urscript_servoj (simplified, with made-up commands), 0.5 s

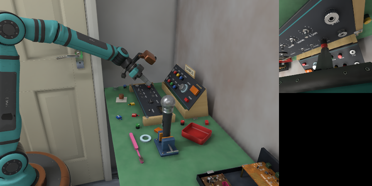R joints -42 8 109 -56 42 85, 701 409 79, 73 -8 -68, 11 99 0, 0. Camera 730 -729 571, -7 90 -44, 100 7 -1
servoj([-0.7317, 0.1407, 1.9024, -0.9730, 0.7292, 1.4813])
rq_move(255)

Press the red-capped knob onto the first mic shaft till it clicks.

servoj([-0.7246, 0.1627, 1.9146, -1.0028, 0.7059, 1.5169])
